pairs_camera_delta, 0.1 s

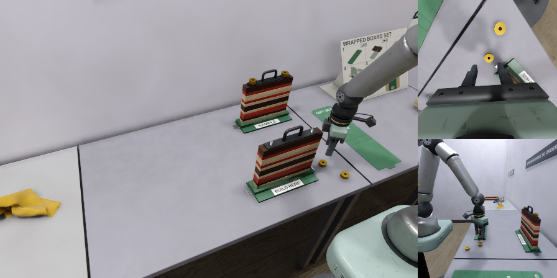R 433 30 977, 2 74 67, -32 64 -70, 46. Camera 777, -1 -74 -68

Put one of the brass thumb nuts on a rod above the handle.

position x=-2 y=+18 z=+12 rotation rx=+0.0 ry=-2.9 rz=-2.0
